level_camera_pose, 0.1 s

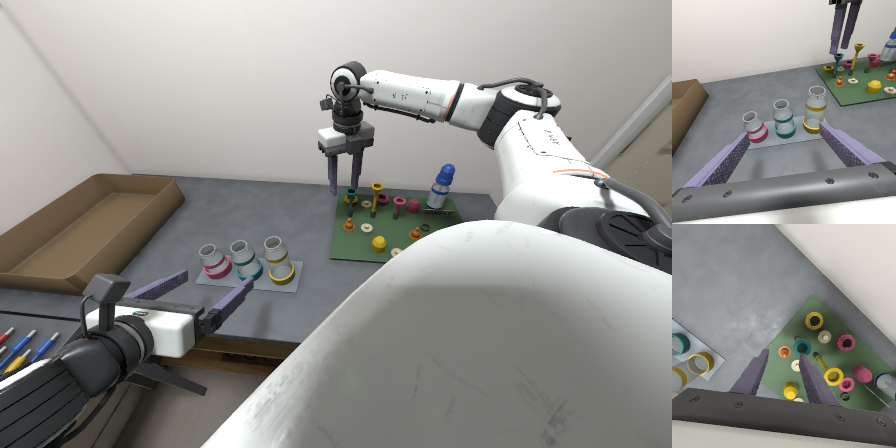R 23 379 521, -1 100 1, 89 1 46, 56. L -240 395 230, 10 57 81, 99 0 -12, 128. Base. Head -47 45. Camera 528, 0 71 70, 100 0 0
R506595380499600501589501546056 L440599308510557581599500488128 B500500500 E500500

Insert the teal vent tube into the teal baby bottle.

R511597386500600501589500546056 E501500
